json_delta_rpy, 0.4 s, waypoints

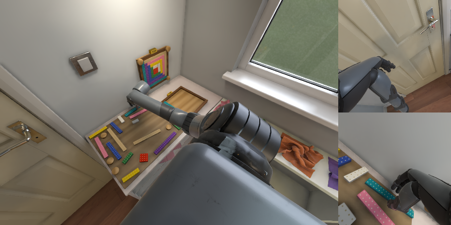R 653 -356 50, -1 0 -100, 100 0 -1, 29, tips 17 24 124, 26 70 125, 6 69 124, -13 41 67. L 495 472 290, 0 0 -100, -100 0 0, 96, tips 17 13 122, 29 -106 123, 6 -107 125, -18 -107 121. Base. Head -50 51. Camera 99 -59 694, 40 -49 -78, -77 -64 0

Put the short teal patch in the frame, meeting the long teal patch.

{"right": {"position": {"x": 3.1, "y": -0.1, "z": -21.3}, "rotation": {"roll": -0.3, "pitch": -0.2, "yaw": -0.4}, "thumb": {"thumb_x": 0.1, "thumb_y": -0.1, "thumb_z": 0.0}, "index": {"index_x": -0.2, "index_y": 0.1, "index_z": 0.0}, "middle": {"middle_x": 0.0, "middle_y": -0.5, "middle_z": -0.1}, "ring": {"ring_x": 0.0, "ring_y": 0.0, "ring_z": 0.1}}, "left": {"position": {"x": 0.2, "y": 0.1, "z": -0.2}}, "head": {"pan": 0.1, "tilt": 0.0}}
